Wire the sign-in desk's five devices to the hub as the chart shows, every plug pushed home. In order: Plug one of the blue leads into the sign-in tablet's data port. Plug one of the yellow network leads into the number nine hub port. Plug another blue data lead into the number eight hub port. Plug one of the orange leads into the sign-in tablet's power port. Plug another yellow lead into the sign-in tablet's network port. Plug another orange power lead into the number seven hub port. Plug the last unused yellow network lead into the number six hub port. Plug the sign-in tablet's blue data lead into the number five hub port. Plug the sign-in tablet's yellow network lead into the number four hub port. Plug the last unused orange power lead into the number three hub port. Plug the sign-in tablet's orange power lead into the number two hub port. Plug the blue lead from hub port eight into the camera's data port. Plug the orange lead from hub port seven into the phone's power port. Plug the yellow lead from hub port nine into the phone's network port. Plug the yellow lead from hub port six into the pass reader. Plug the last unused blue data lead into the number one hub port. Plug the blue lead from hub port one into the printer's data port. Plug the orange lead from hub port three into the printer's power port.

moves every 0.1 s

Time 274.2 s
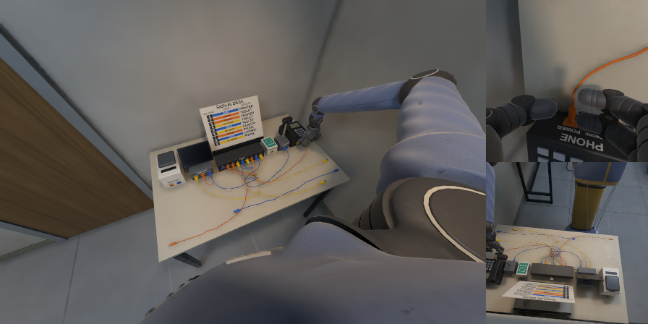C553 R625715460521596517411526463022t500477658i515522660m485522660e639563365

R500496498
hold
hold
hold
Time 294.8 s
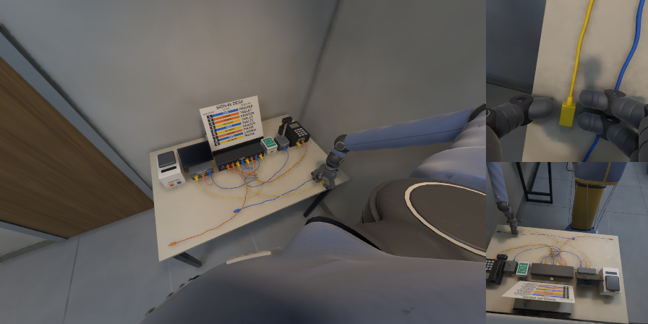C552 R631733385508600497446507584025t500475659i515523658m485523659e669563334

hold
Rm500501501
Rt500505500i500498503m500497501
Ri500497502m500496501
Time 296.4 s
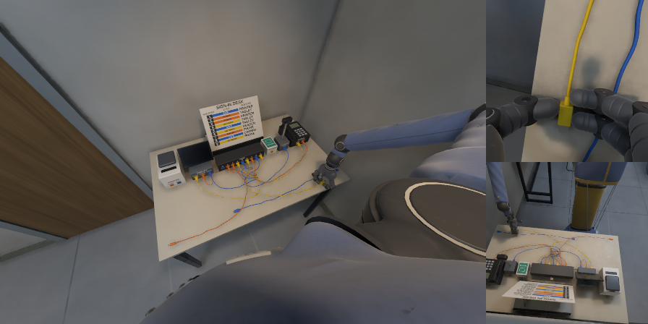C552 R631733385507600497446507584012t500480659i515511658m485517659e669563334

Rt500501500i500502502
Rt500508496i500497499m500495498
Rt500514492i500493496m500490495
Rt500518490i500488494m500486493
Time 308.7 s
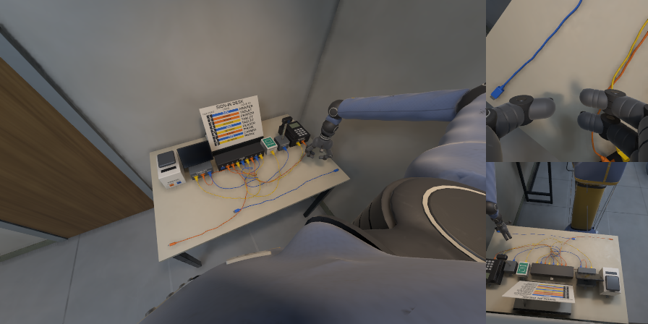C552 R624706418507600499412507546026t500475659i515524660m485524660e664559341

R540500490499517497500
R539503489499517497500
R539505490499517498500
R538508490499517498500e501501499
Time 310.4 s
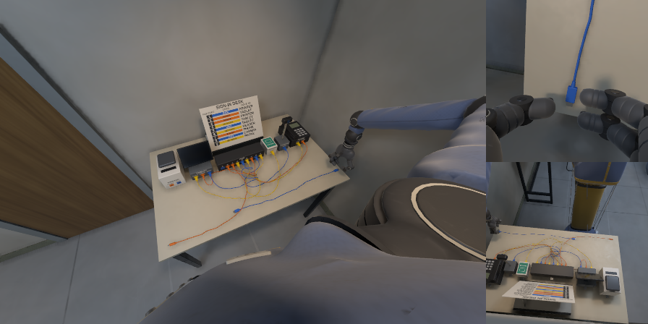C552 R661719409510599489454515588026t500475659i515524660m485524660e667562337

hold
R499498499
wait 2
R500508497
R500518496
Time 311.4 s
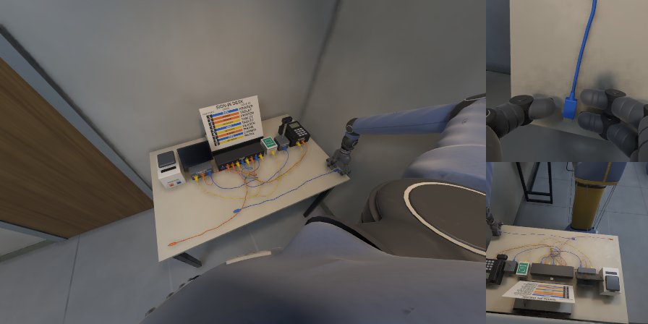C552 R661729408510599488455515588026t500475659i515524660m485524660e663567341

R499508498
R499505499e491504511
Re493505509
R500502498
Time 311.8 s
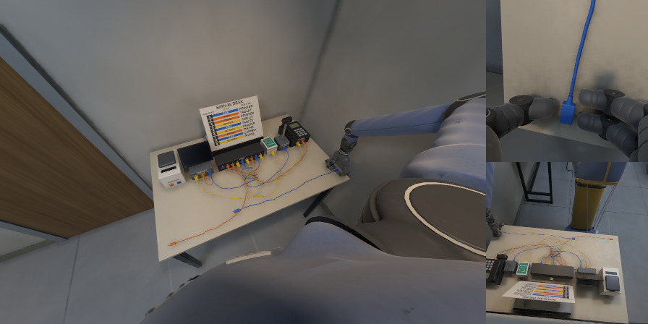C552 R661733409510599489455514588025t500475659i515522658m485522659e662567343

hold
R500502497499500499500i500503503
hold
Ri500504504m500502502
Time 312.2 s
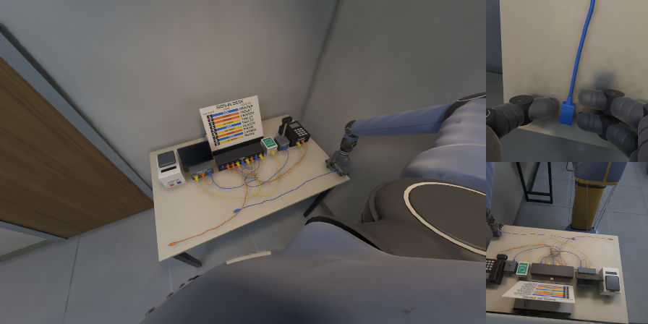C552 R662732409510599489455514588024t500475659i515521658m485522659e662567343

Rt500505500i500499503m500498502
Rt500506500i500498502m500496501
Ri500497502m500496501
Rt500504500i500497502m500496501
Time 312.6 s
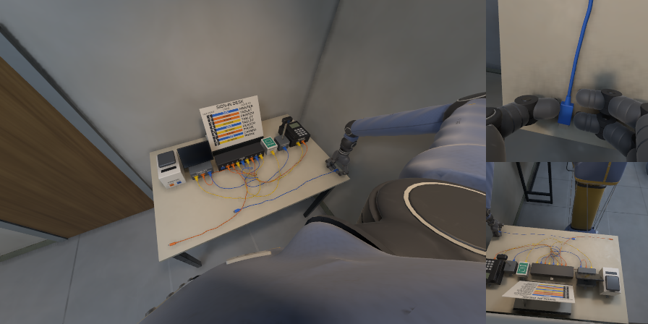C552 R661732409510599489455514588015t500481659i515518658m485518659e662567343

Rt500503500i500497502m500496501
R501501496t500503500i500497502m500496501
Rt500503500i500497502m500496501
Rt500498500i500497502m500501501
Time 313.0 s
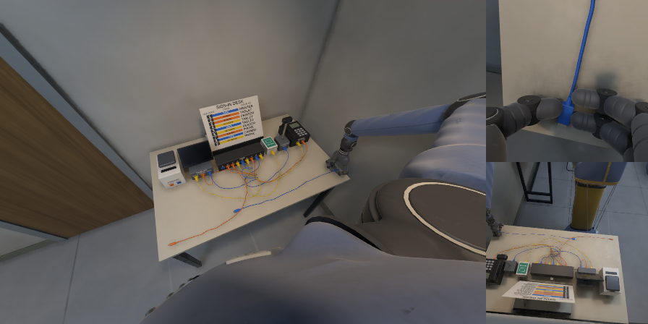C552 R661732409510599489455514588009t500483659i515514659m485515660e662567343

Ri500497501
Ri500496501
Ri500496501m500501500
hold
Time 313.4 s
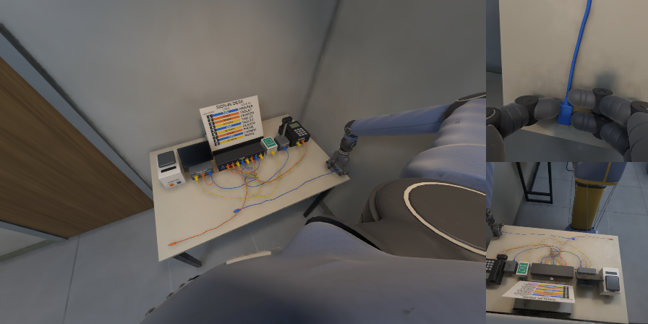C552 R661732409510599489455514588010t500480659i515510659m485516659e662567343

Ri500500501
Rt500508497i500497499m500496499
Rt500514492i500492496m500491496
Rt500519489i500488493m500486493
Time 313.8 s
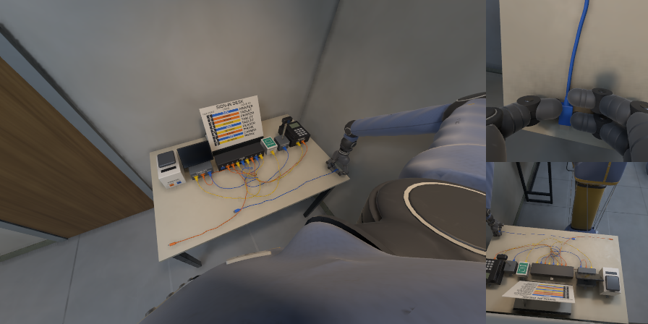C552 R661733409510599489455514588007t500483658i515510659m485515659e662567343

Ri500487493
hold
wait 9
R500497498
R500492498
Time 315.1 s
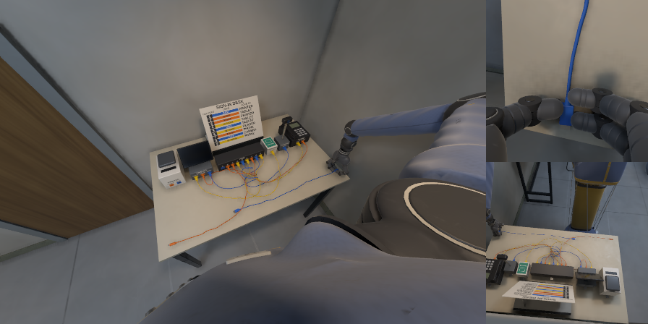C552 R662732409510599489455515588006t500484658i515510660m485516660e662567343

R500485498
R500478498
R499474498
R499474499
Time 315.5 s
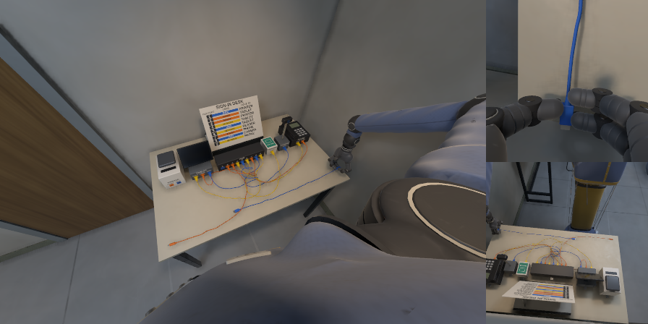C552 R661723408510599489455515588006t500484658i515510660m485516660e665564338

R500482500
R499493499
hold
hold
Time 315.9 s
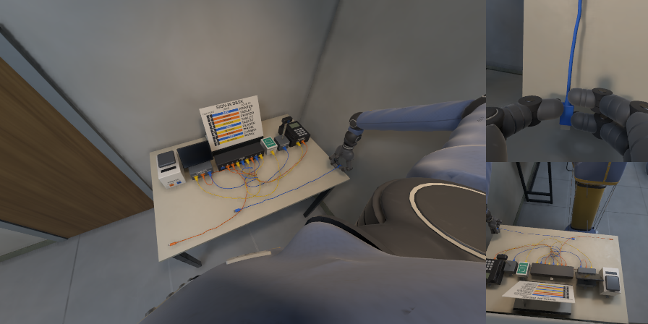C552 R661721409510599489455515588006t500484658i515510660m485516660e666562337

hold
R489491497500497500500
R477483496500494500500
R468477496500492500500
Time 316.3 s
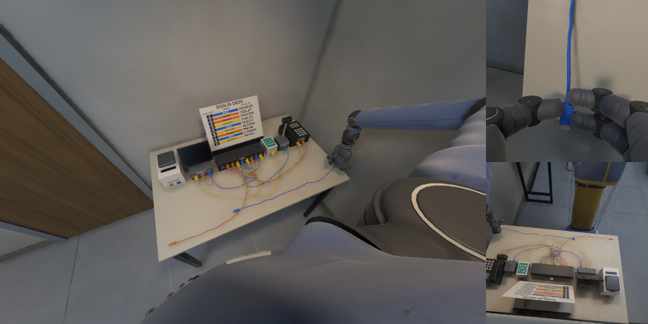C552 R655716408511599489450515585006t500484658i515510660m485516660e667561336

R461475496500491500500e500493500
R455475495500490500500e498493503
R452476494500489500500e497495505
R450479493499488500500e494498509
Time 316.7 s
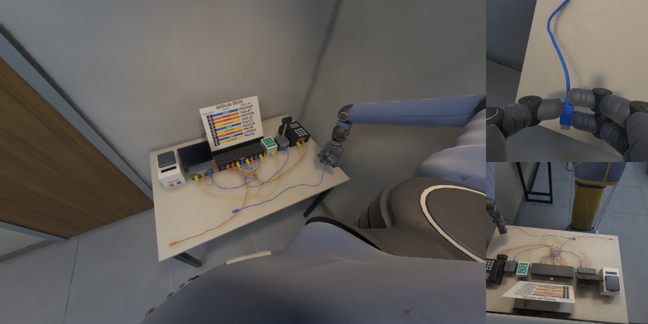C552 R636706406512599492437514576006t500484658i515510660m485516660e668558335

R448483492499488501500e491500513
R446488492500489501500
R445492491500489500500
R445495489499489500500
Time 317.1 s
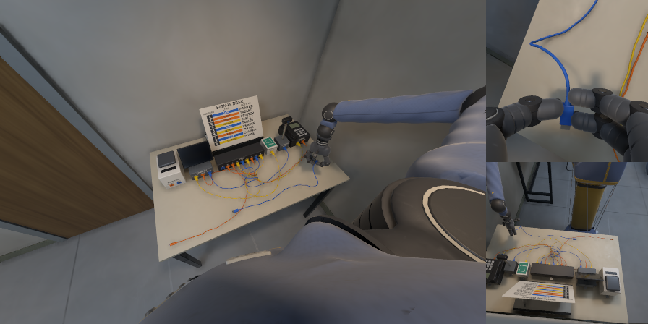C552 R612702403514599494424514564006t500484658i515510660m485516660e664558341

R445497489499489501500
R446497489500488501500e481502523
R446497489500488501500e478502525
R445497490500489501500e474504527
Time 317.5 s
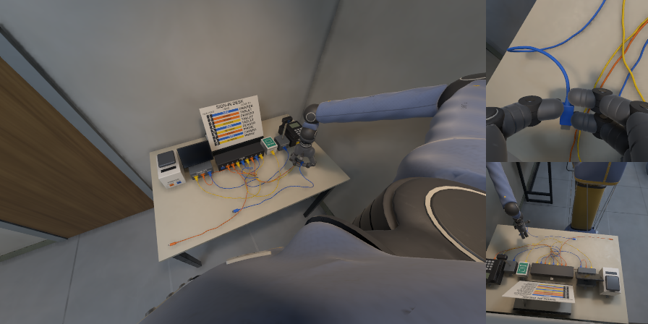C552 R589701399513599497414513550006t500484658i515510660m485516660e656559351

R445498489500489501500
R445498489500488501500
R446498489500488500500
R446497490500489500500e467505528
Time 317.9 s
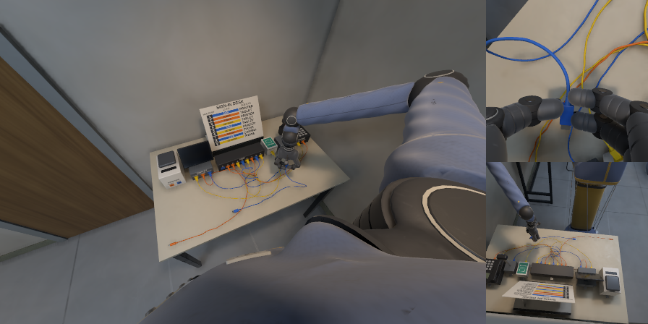C552 R566702394514599499407513534006t500484658i515510660m485516660e644562363

R445497490499489501500e463505528
R445497489499489501500e462504527
R446497488500488501500
R446497489500488501500
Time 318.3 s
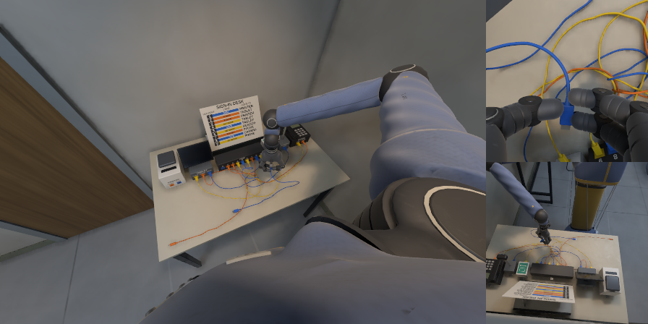C552 R542701390513599501402512517006t500484658i515510660m485516660e627564375

R446498489500489500500
R445498490500489500500e454506523
R445498491500488501500e453503521
R446500492500488501500
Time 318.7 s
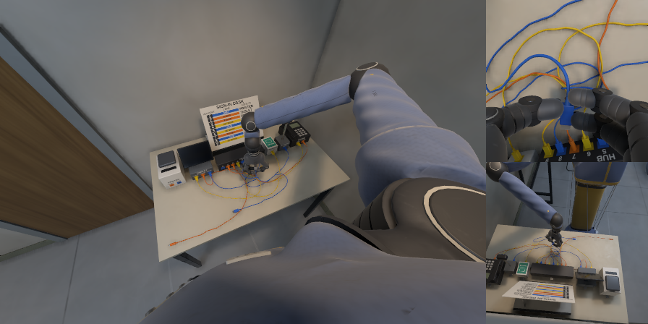C552 R519700387512599503401512499006t500485658i515510660m485516660e606566385

R446503492500489501500
R446506494500489501500
R447509496500488500500e447511512
R448514499500488500500e448510510
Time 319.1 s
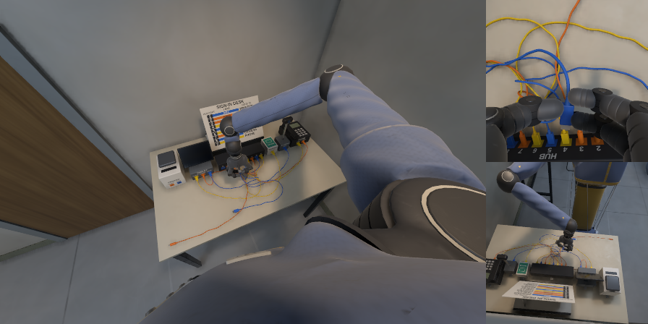C552 R496704385511599504402512482006t500485658i515510660m485516660e584570392

R451519502500489501500
R460527507500489501500
R469533512501489501500
R478533516501491501500
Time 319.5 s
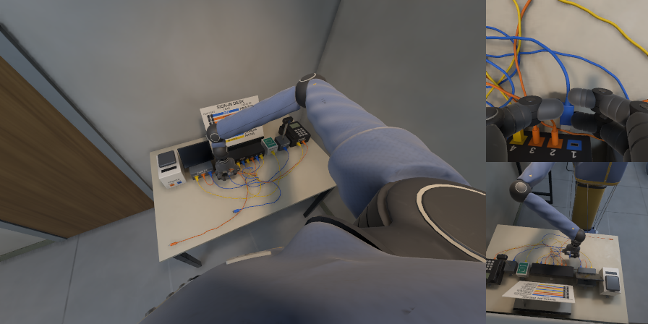C552 R480718389510599506407512466006t500484658i515510660m485516660e566578393

R484528518501492501500e482515498
R489520520501495501500e487508499
R491513519501498501500
R493506516501499501500
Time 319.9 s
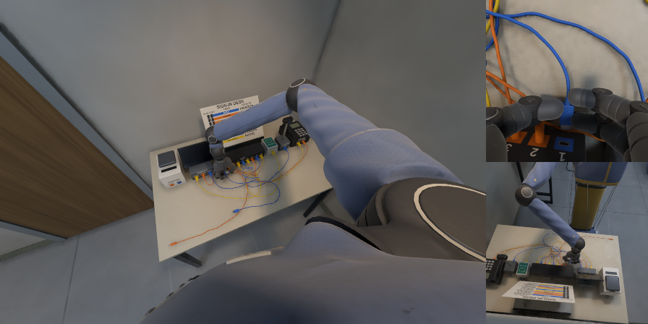C552 R475726398510599506409511460006t500485658i515510660m485516660e558582392

R494502512
R496499506
hold
hold
R500499499
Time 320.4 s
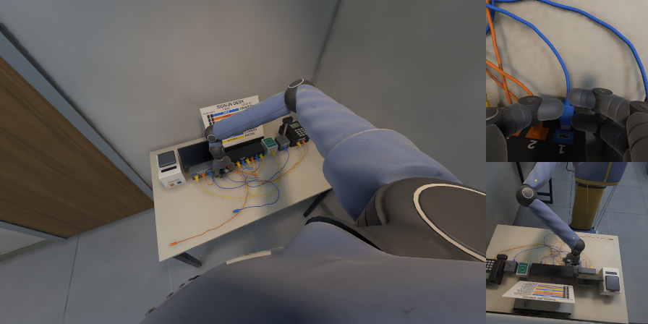C552 R473726401509599507409511460006t500484658i515510660m485516660e557583392

hold
hold
hold
R500499499
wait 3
R499499502500500501500
R498499504
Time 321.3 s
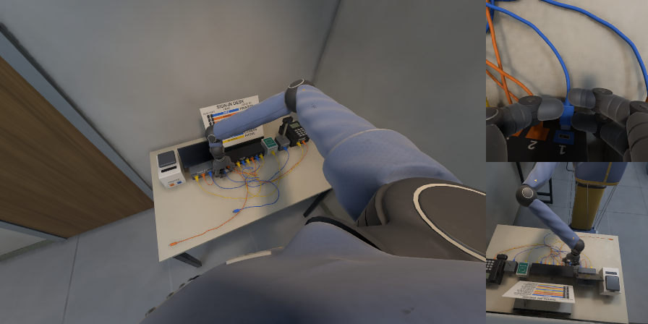C552 R473727401508599507409510460006t500485658i515510660m485516660e557583392

R498499505501500501500
R497498504
R498498503
R498498502
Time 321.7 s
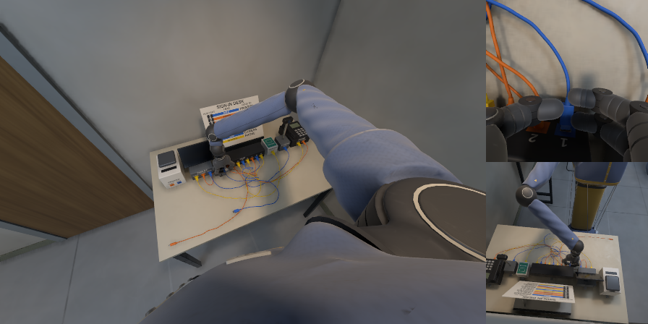C552 R473727404507599508409510460006t500484658i515510660m485516660e557583392

R498499502
R498499502
hold
hold
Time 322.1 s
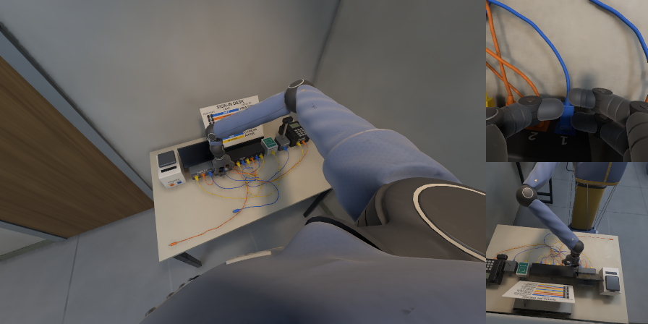C552 R472727404507599508409510460006t500484658i515510660m485516660e557583393

R498498503
R497498505
R497498506500500500500
R496498508
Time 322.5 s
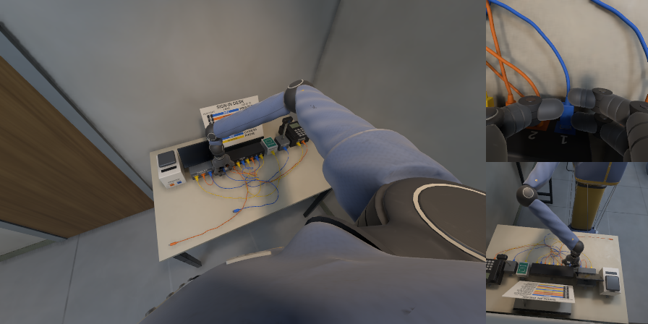C552 R472727405507599507409510460006t500484658i515510660m485516660e556583393

R495498510
R495498511
R496498509
R497498506
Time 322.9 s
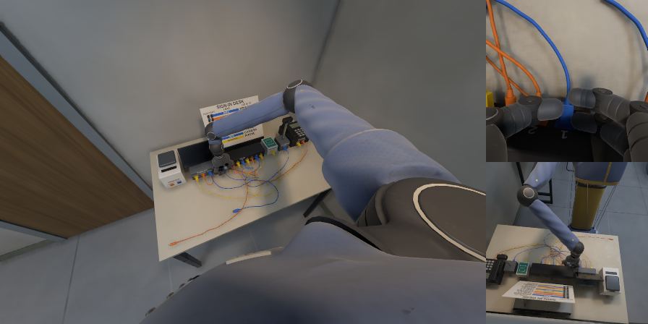C552 R471727407508599507409510459006t500484658i515510660m485516660e555583393

R498498503
R500499499
hold
R500499499
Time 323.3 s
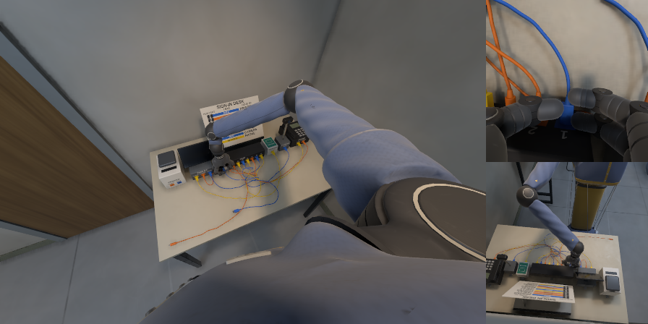C552 R471727406507599507409510460006t500484658i515510660m485516660e556583392

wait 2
R500499499t500515491i500488492m500486493
R500499498t500506496i500497497m500494497
Rt500496500i500507499m500502499
Rt500492501i500511500m500506500
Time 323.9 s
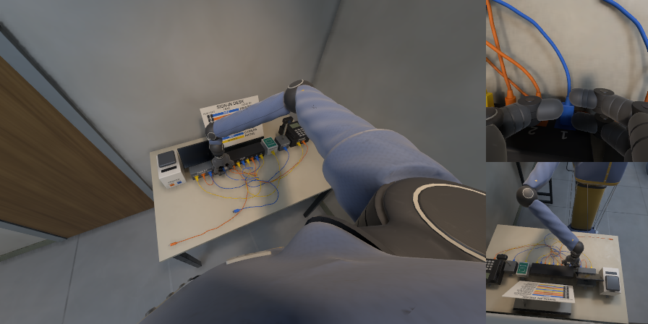C552 R472727406507599507409510460010t500483657i515513659m485517659e556583392

Rt500492502i500511501m500506501
Rt500493502i500506501
Rt500495501
Rt500495501m500500499
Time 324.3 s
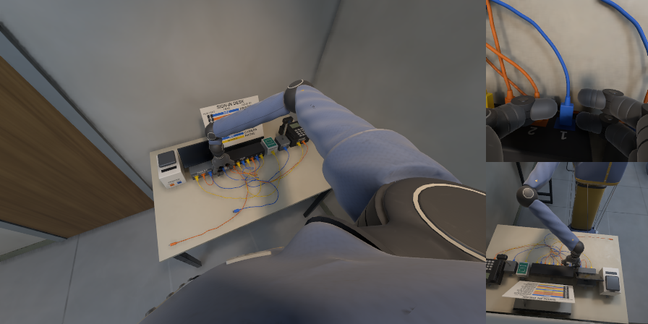C552 R472727406507599507409510460022t500477658i515521660m485522660e556583392

Rm500499500
R499499499
Rt500498502
R498499498
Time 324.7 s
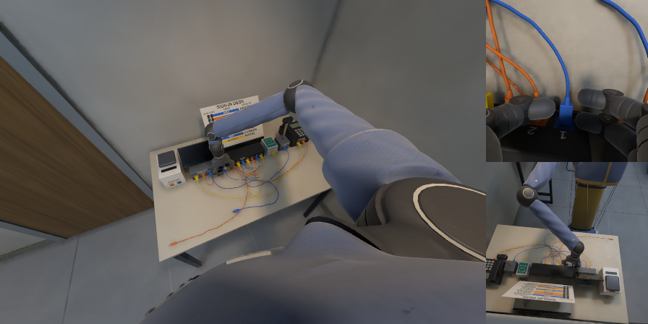C552 R471727406508599507409510460024t500475658i515521660m485521660e556583392

Rt500499502
Rt500500501
R500497499t500501501
R500494499
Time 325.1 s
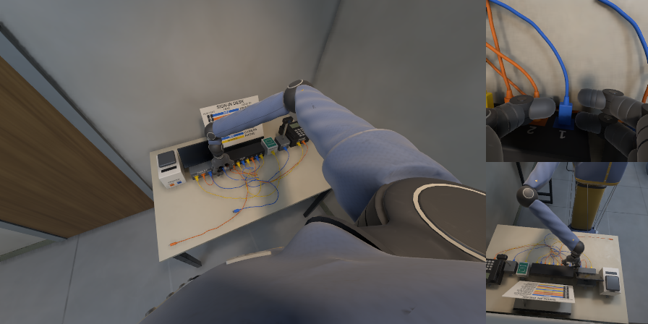C552 R471726405508599507409510460024t500475660i515521660m485521660e556583392

R500488497t500501500e501491502
R501482494t500502499e505490502
R504477488e509489502
R507475480t500501499e513488502
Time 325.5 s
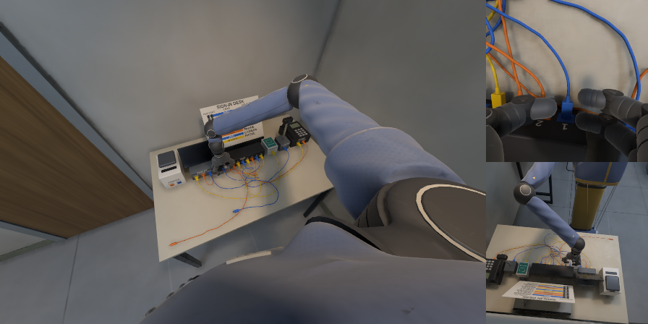C553 R473719402507599508409510460022t500477659i515521660m485521660e559579393

R506477482
R503488490
hold
hold
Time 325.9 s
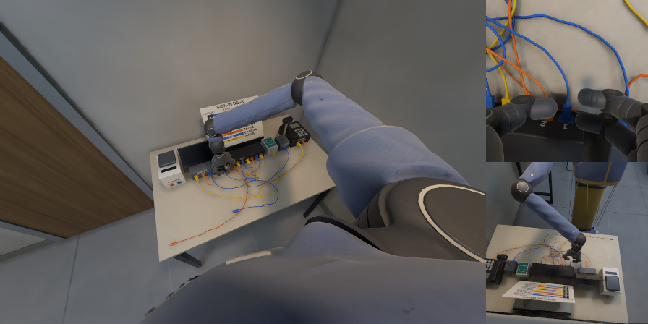C552 R474714399507599508409510460022t500477659i515521660m485521660e561576394

hold
R504493489500498500500t500498500i500502500m500502500
R507487479500496500500
R508486475500490500500m500502500
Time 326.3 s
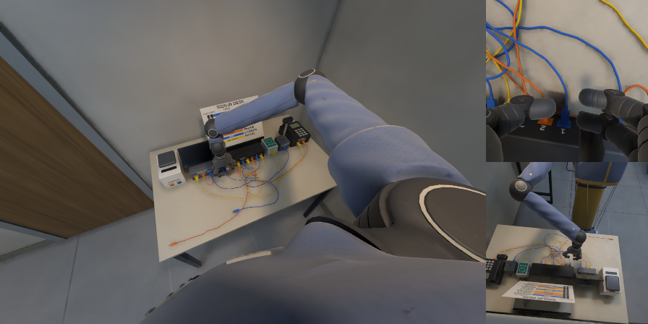C553 R476711393507599508411509455025t500475659i515523660m485523660e564575394

R508487476500485500500
R508489476500482500500e511490501
R508491476499482500500e511490501
R508493476499482500500
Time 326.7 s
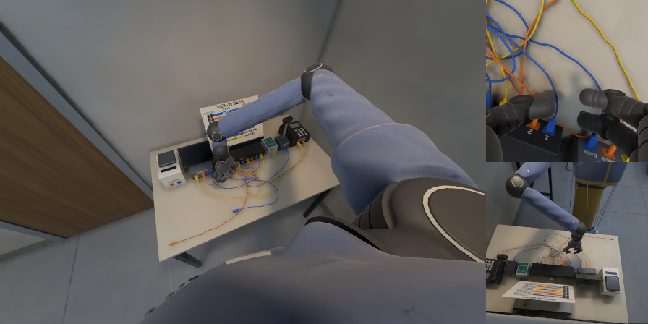C552 R480707383504600509426509433026t500475659i515523660m485523660e568570394

R508493476499482500500
R509494474499482500500
R509496474500482500500
R508498474500482500500
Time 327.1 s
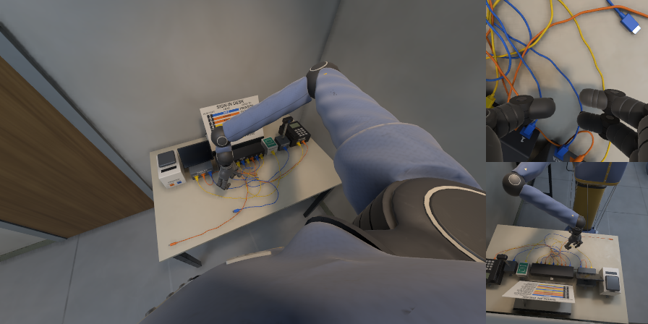C552 R483705373501600509447508416026t500475659i515523660m485523660e572569394

R508499475499482500500e510498499
R509500475499482500500e510498499
R508501475499482500500
R508503474499482500500
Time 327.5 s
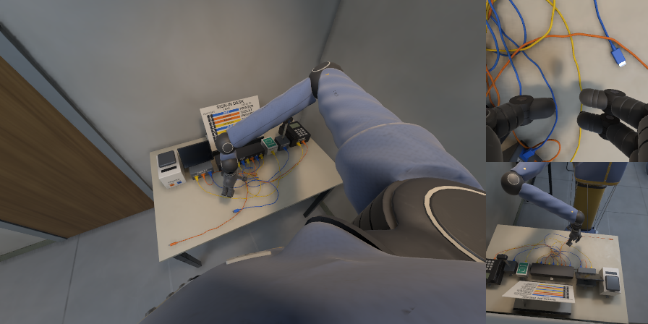C552 R487706362498600508472507404026t500475659i515523660m485523660e575569394

R508504475499482500500
R508506475500482500500
R508507476500482500500
R508509477499482500500e508506498
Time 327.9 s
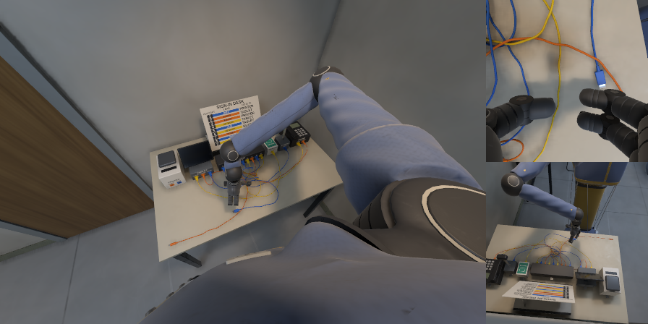C552 R491709352496600507500507400026t500475659i515523660m485523660e577572393

R508511478499482500500e509507498
R507513478499482500500e507511497
R507515479499482500500e508512497
R506515481500482500500e506512497
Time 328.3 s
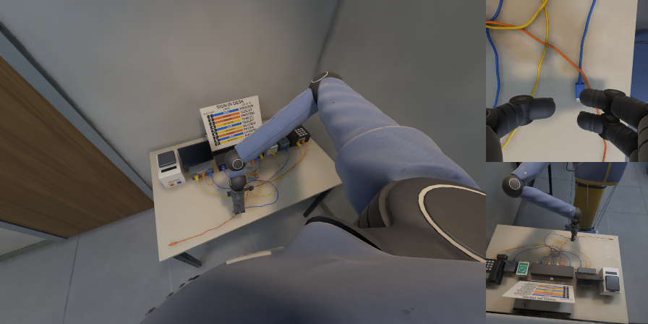C552 R494716343495600504527505404026t500475659i515523660m485523660e577576392

R505513483500484501500e505510496
R503508488500490500500
R501501496500497500500
hold
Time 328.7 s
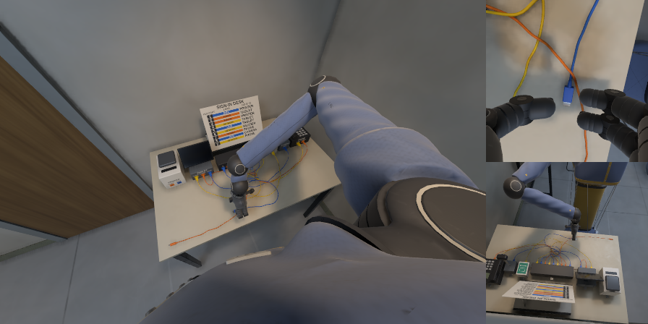C552 R495719339494600503539505408026t500475659i515523660m485523660e577579392

hold
R493504497498499500500
R487509494497498499500
R485510493497498499500
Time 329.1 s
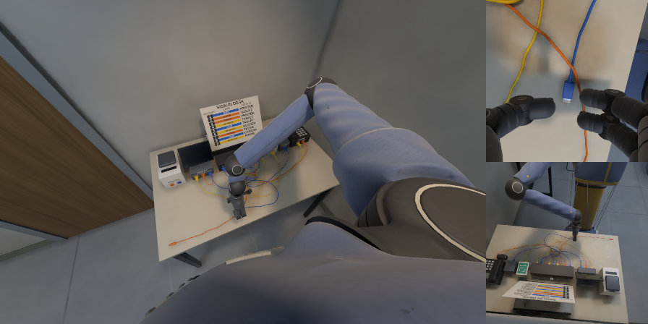C552 R492722338495600500540502409026t500475659i515523660m485523660e574580392

R486510494497498499500
R492514496
R498517497
R500515498
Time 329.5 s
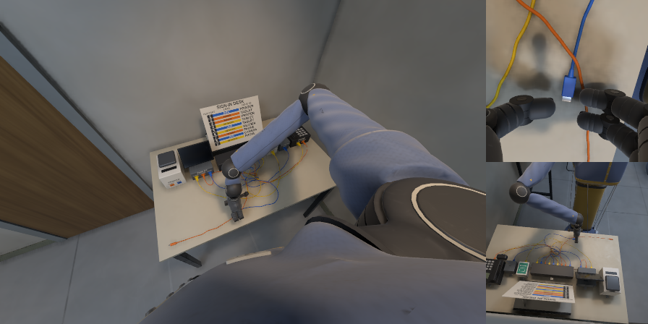C552 R489729337495600498542500409026t500475659i515523660m485523660e571585391

R500511499
R500506500
R499503500
R498500503e502497501
